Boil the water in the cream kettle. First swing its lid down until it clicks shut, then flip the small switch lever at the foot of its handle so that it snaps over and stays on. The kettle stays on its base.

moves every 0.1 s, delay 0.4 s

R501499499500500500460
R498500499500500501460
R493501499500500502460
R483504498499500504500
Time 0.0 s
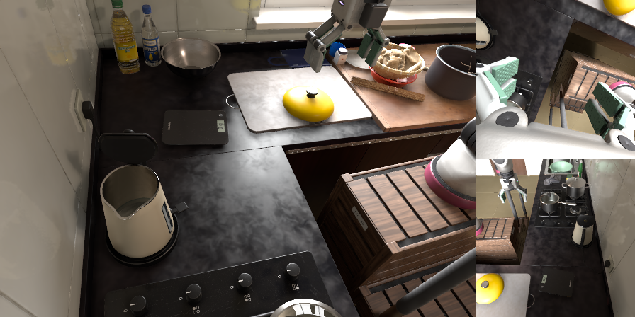C548 R557587388500600500595500531112

R472508497498500506500
R461512497497499509460
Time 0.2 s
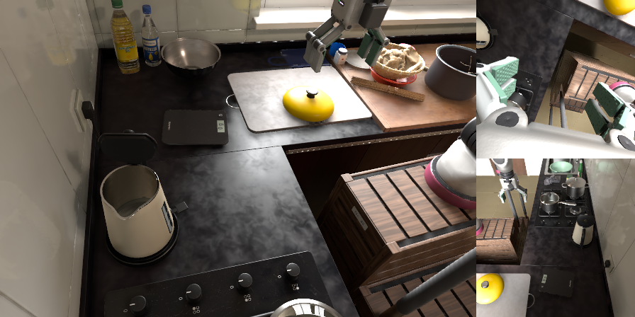C548 R557587388500600500595500531112

R454515497497499511460
R449516497497499512460
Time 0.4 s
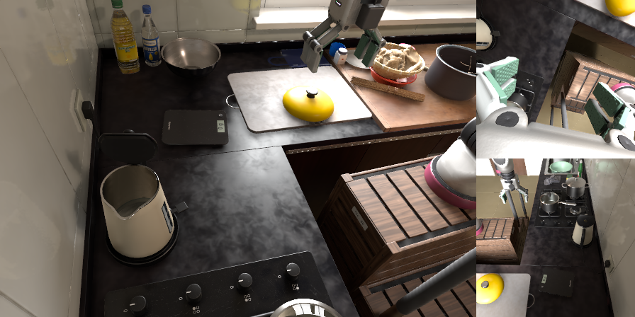C548 R555588388499600499595502531112

R448516496496499512460
R448515496496499512460
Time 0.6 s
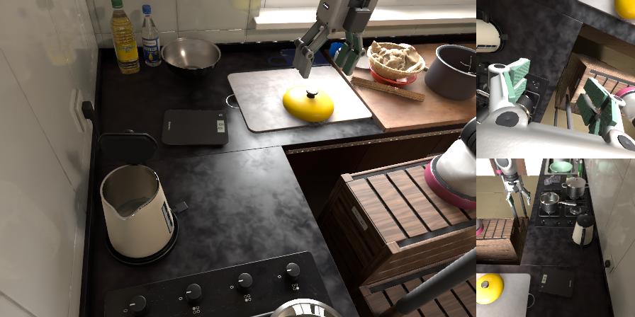C548 R548590387494600497595506531077

R448515496497500513467
R448516496497499513500
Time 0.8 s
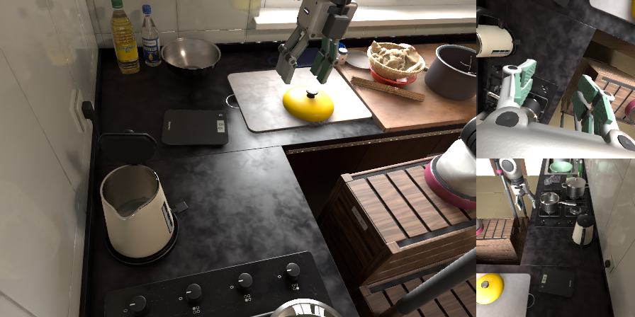C548 R537594386486599495594514531066

R448515496496499513500
R448515497496499513500
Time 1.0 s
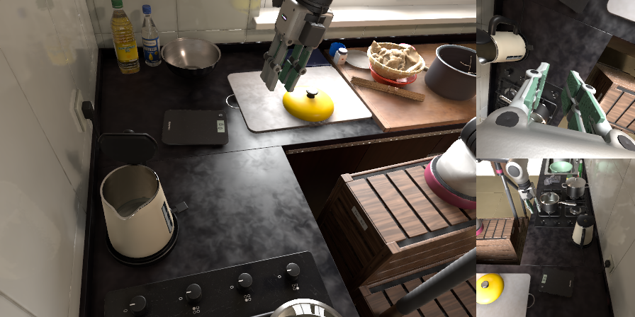C548 R526598385479597492592523531026

R448515497496499513500
R448515497496500513500
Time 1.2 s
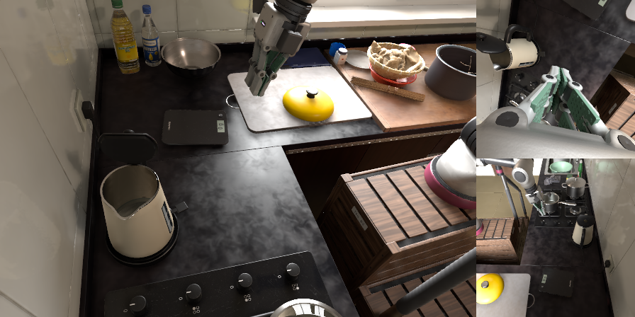C548 R512602384469594489589533531000

R448515497496500512500
R448515496497499513500
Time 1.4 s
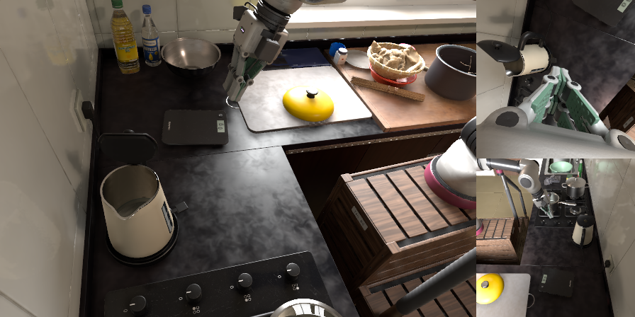C548 R500606383461591485586541530000

R448516496497499513500
R450514496496499513500
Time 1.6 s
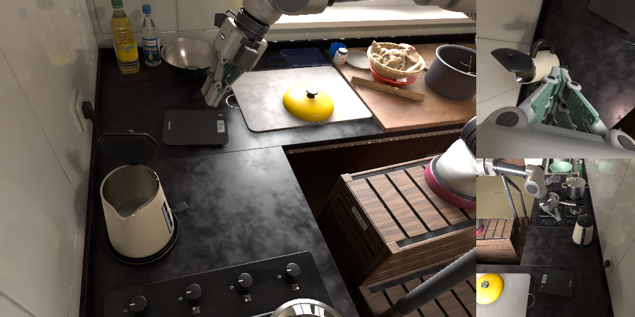C548 R492609383456588483583547530000

R452514497496499512500
R460511494497500510500
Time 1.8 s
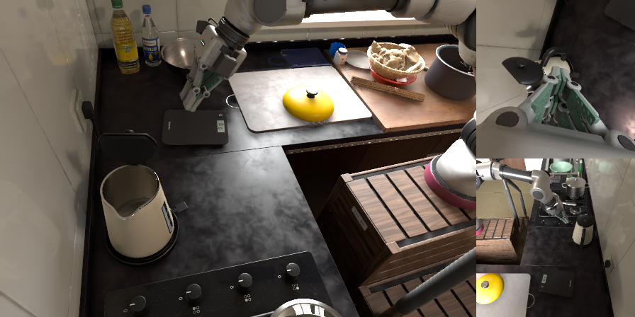C548 R481613382449584481579554528000

R472509488498500508500
R486504481
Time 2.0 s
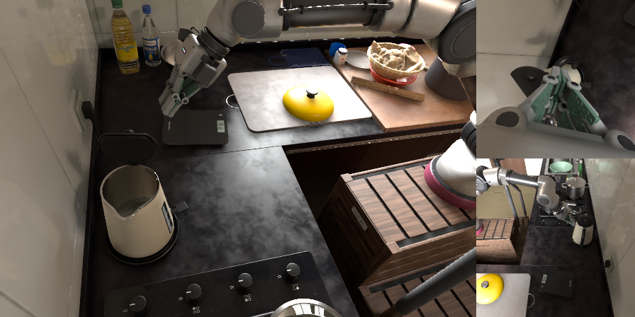C548 R470616381442579478574562527000

R496500477
R501497474
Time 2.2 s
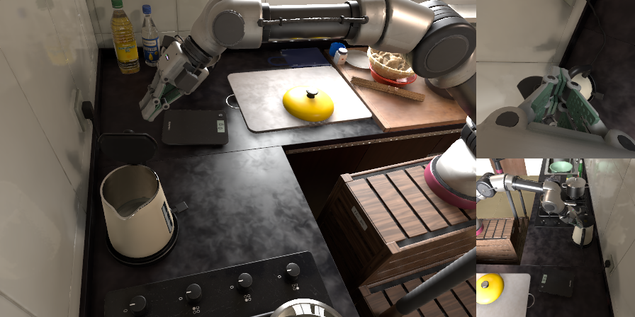C548 R458621380436573475568569526000

R503495474500500501500
R503496472
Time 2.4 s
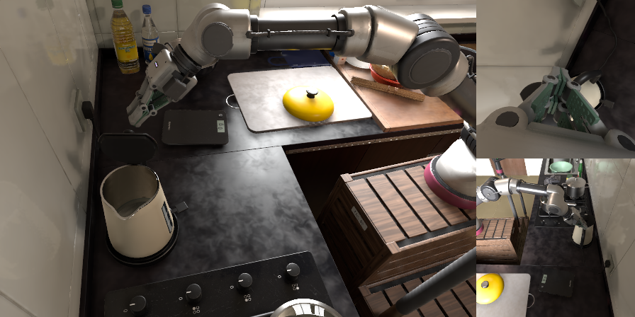C548 R454622377434570475566571525000

R504499469
R504504467
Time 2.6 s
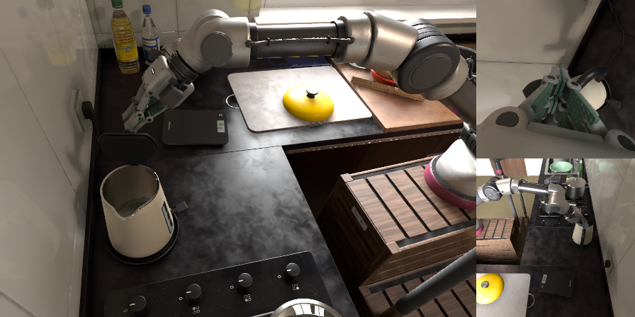C548 R454622372433570475565571525000

R504508466
R504511468
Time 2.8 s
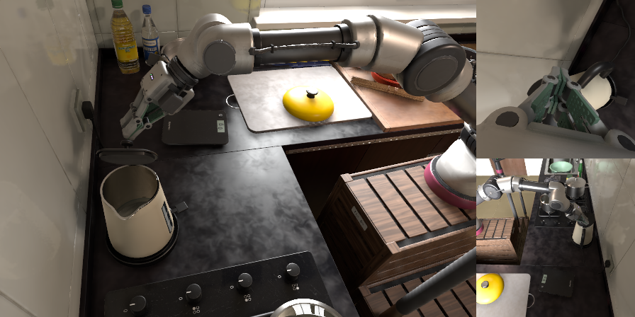C548 R454621367433570475565572525000

R505513471
R504513477
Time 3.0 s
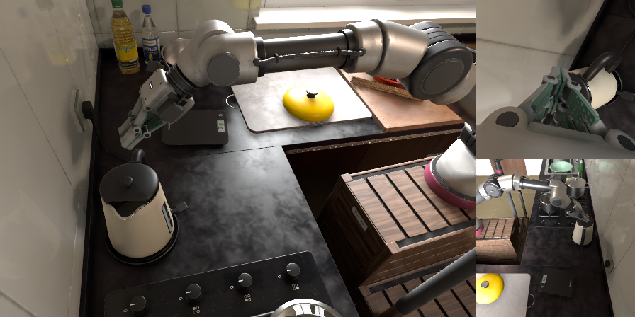C548 R455622360433570475565572525000

R503514485
R501514492
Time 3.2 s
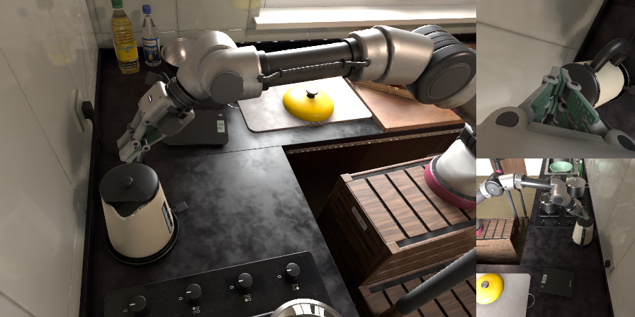C548 R456624353433570475565572525000

R501514497
R500511498
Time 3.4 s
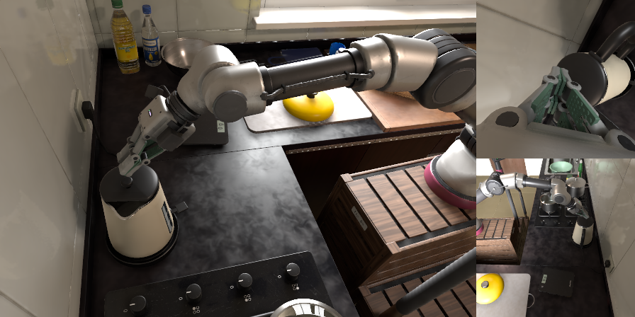C548 R457628348433570475565572525000

R500514499
R499514499
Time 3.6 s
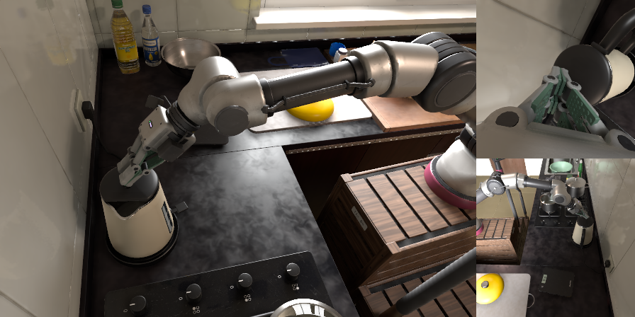C548 R457631345433570475565572525000

hold
R499514499
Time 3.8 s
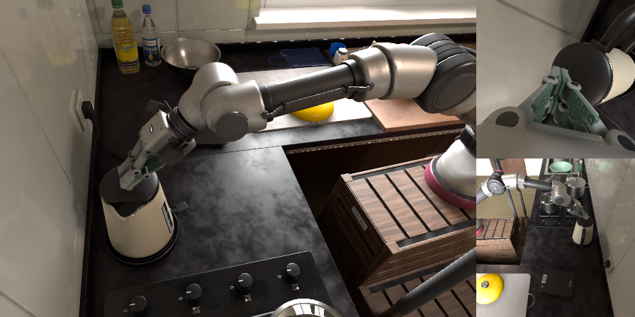C548 R457633345432569474564572525000

hold
hold
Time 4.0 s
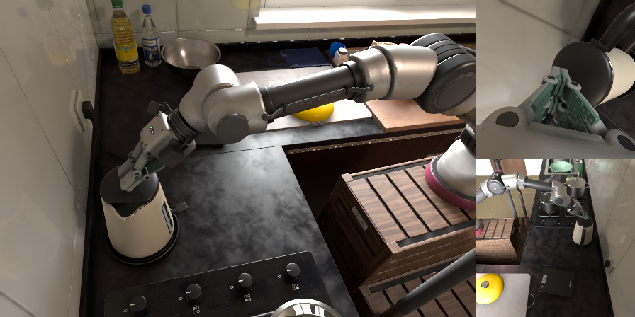C548 R457633345432568474564573525000

R500511499
R500505499
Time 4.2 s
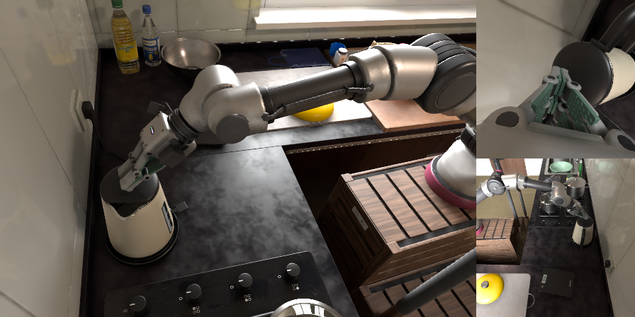C548 R457633345432568474564573525000

R502496501
R505483502
R514478509500498499500
R525482517501497498500
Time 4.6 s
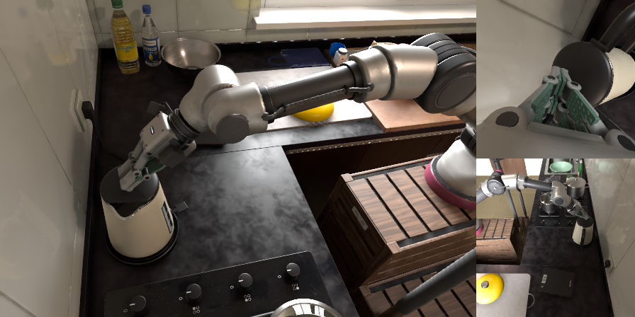C548 R457633345432568474564573525000

R534493526502496497500
R541498530502494496500
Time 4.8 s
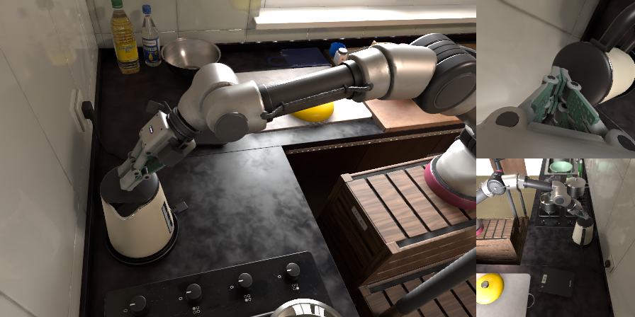C548 R457632345433570475565572525000

R541507531502494495500
R536519527503493494500
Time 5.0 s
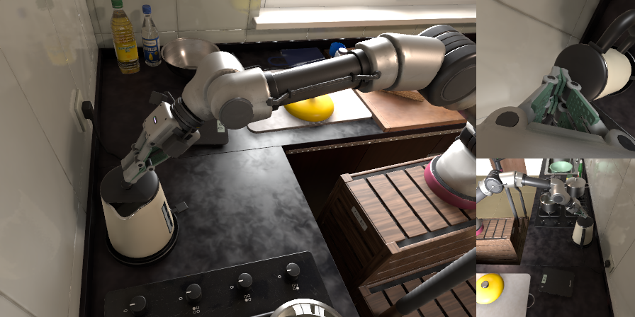C548 R460628347434570473565571526000

R525535519503493494500
R513546510502494495500
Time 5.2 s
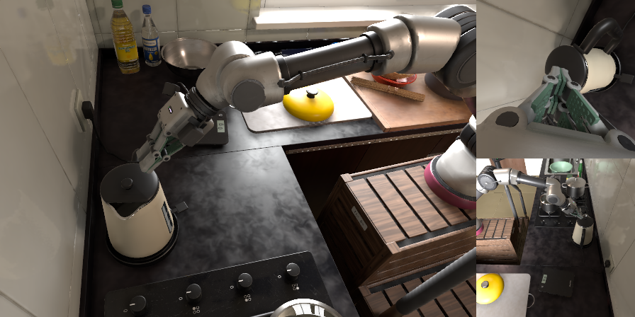C548 R468627353436572472565570529000

R504553503502495496500
R499553498502495496500
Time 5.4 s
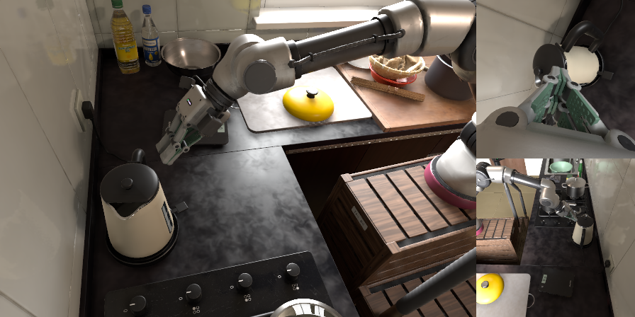C548 R476629360440574471566567533000

R498552497502496496500
R498553497502496497500
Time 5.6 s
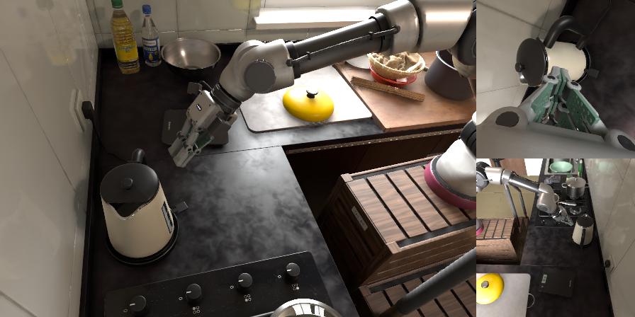C548 R480638364444577469567564538000

R498549498501497498500
R499543499501498499500
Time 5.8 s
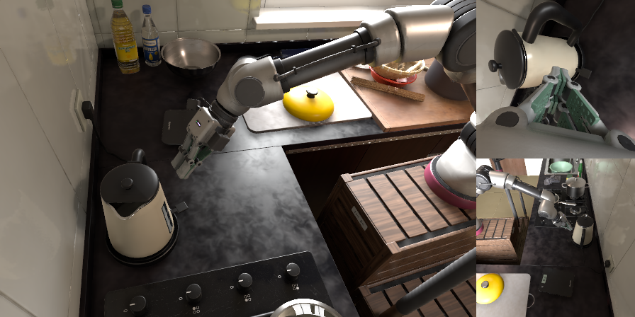C548 R480650364447579468567562541000

R501532499
R501523499500500500500
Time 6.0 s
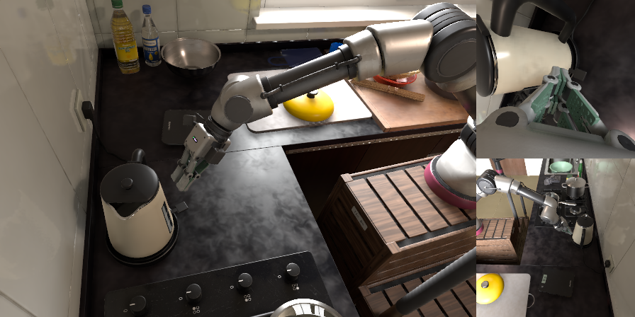C548 R479661364450581468568559544000

R501515499
R501513500
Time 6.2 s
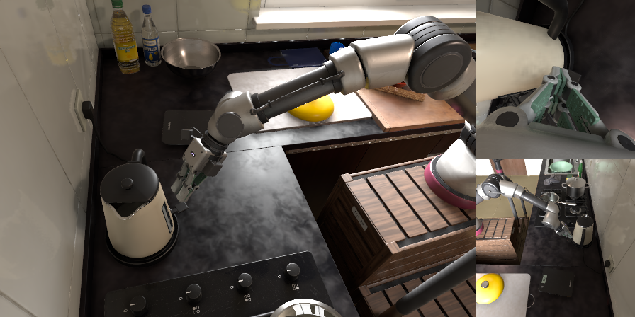C548 R479672363452582467568558546000

R501510500
R501509500
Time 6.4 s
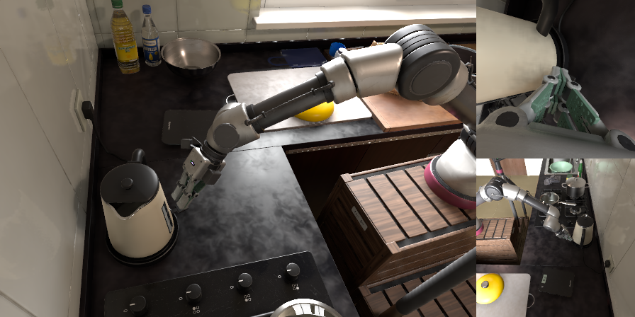C548 R479679363452582468567558546000

R501507500
hold
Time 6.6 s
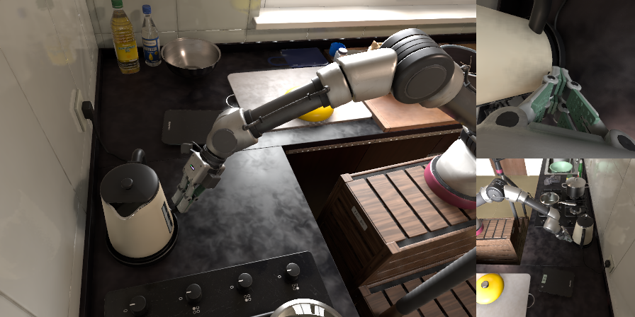C548 R479682363453582467567557546000

hold
R502498500
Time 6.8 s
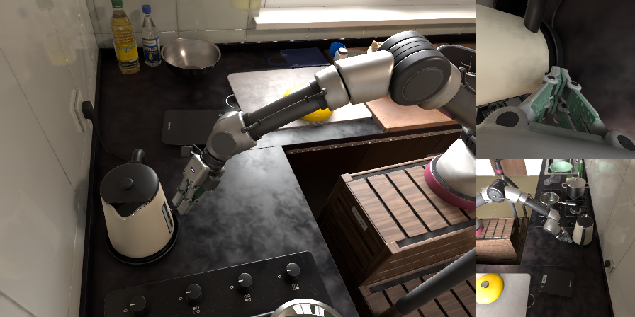C548 R479685363453582467567558546000

R504492501500500500540
R507482503500500500540
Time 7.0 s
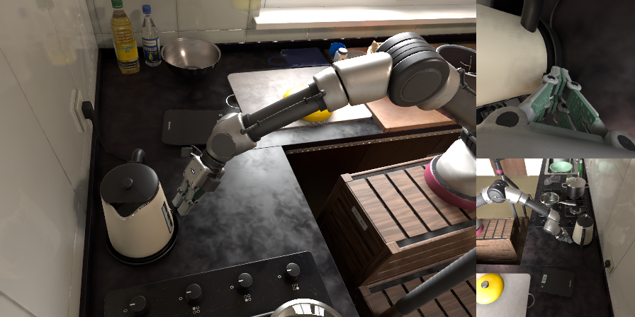C548 R479685363452582467567558546000

R512472506500500500540
R519466511501500500540
R526464515501500500540
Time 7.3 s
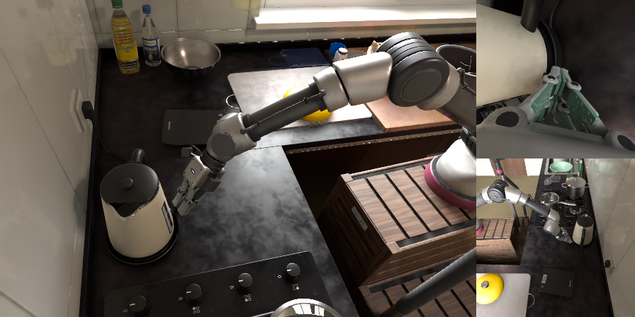C548 R479685363452582467567558546000

R529463517500500500540
R528464517500500499540
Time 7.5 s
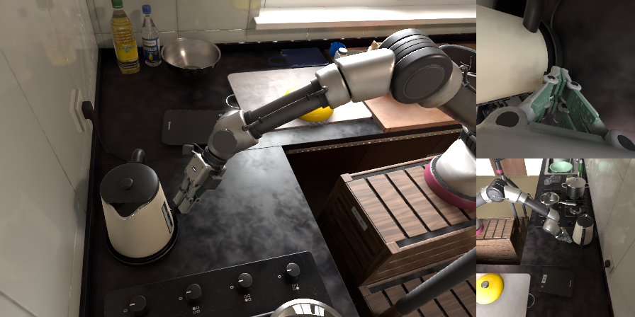C548 R480682364452582467567558546000

R525468515500499499540
R520473512500499499521
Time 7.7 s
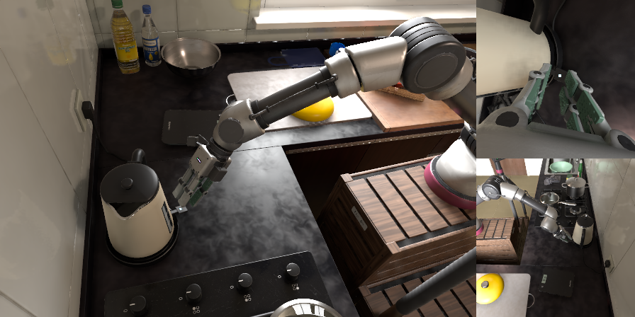C548 R483676367452582468567558546038

R515481508
R509488505
